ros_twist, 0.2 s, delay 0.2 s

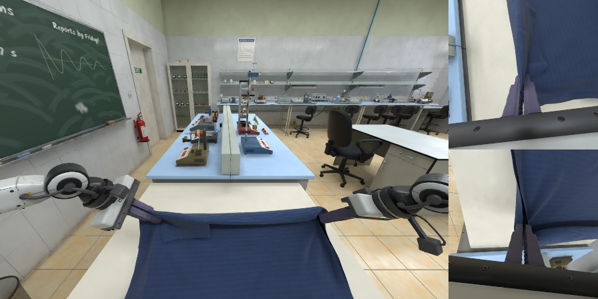R 514 -330 995, 49 30 -82, -15 95 26, 5. L 518 221 995, 37 -41 -84, -91 0 -40, 4. Base. Head 0 24. Camera 162 0 1398, 91 0 -41, 0 -100 0

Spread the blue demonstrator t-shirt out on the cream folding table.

right_twist: {linear: {x: 0.111, y: -0.001, z: -0.060}, angular: {x: -0.07, y: -0.09, z: -0.03}}
right_gripper: {position: 0.003}
left_twist: {linear: {x: 0.110, y: -0.002, z: -0.059}, angular: {x: 0.00, y: -0.17, z: -0.01}}
left_gripper: {position: 0.000}
cmd_vel: {linear: {x: 0.000, y: 0.000}, angular: {z: 0.00}}
head: {pan: 0.00, tilt: 0.00}
